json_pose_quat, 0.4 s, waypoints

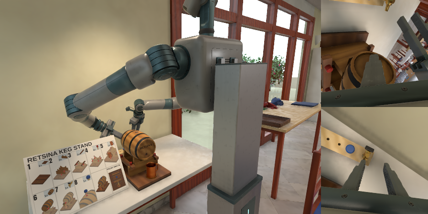R 685 25 151, 41 -5 -91, 38 -90 21, 48. L 584 150 170, -31 -76 -57, 48 -64 60, 0. Base. Camera -463 671 636, 77 -60 -21, -62 -78 -3
{"right": {"position": [0.685, 0.025, 0.151], "rotation": [0.069, 0.955, 0.211, 0.197], "gripper": 0.048}, "left": {"position": [0.584, 0.150, 0.170], "rotation": [0.390, 0.872, 0.161, -0.249], "gripper": 0.000}, "base": [0.000, 0.000, 0.000]}

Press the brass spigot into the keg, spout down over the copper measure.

{"right": {"position": [0.707, 0.051, 0.123], "rotation": [-0.004, 0.996, 0.067, 0.054]}, "left": {"position": [0.576, 0.152, 0.162], "rotation": [0.380, 0.874, 0.157, -0.260]}}
